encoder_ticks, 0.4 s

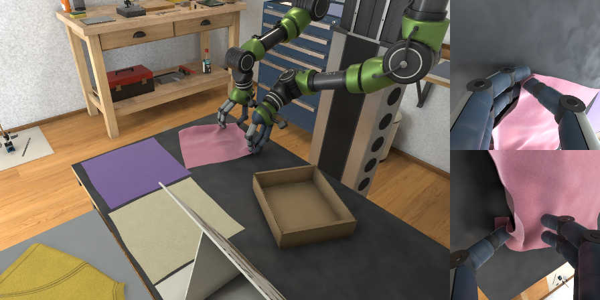R joints -7 -27 100 3 -87 8, 297 -197 27, 44 0 -90, 90 -2 44, 35, tips 0 -26 145, 12 27 146, -12 27 147. L joints -74 -9 78 -66 -72 -75, 308 -35 28, 37 4 -93, 92 11 37, 0, tips 0 3 145, 12 -3 146, -12 -5 148. Torso joints 820. Base. Camera 826 645 617, -43 -70 -58, -86 51 1
1967,1744,3191,2077,1054,2137,35,0,-26,145,12,27,146,-12,27,147,1210,1946,2937,1299,1226,1193,0,0,3,145,12,-3,146,-12,-5,148,820,0,0,2048

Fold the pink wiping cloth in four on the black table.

2030,1743,3189,2071,1038,2107,43,0,-33,147,12,26,146,-12,26,147,1210,1946,2937,1299,1226,1192,0,0,-16,134,12,13,138,-12,13,139,820,0,0,2048
